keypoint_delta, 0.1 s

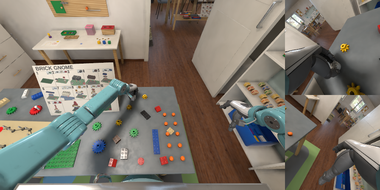R 400 487 252, 0 100 0, 15 0 99, 96, tips 15 -12 123, 21 106 124, 4 106 125. L -63 613 472, 0 100 1, -43 1 -90, 24, tips 15 -27 124, 24 -66 125, 7 -66 125. Base. Head 0 52. Camera 633, 0 78 62, 100 0 0

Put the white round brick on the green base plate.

Rt500500500i500500500 L502478497506500513494500487t501483495i499509498m500509497
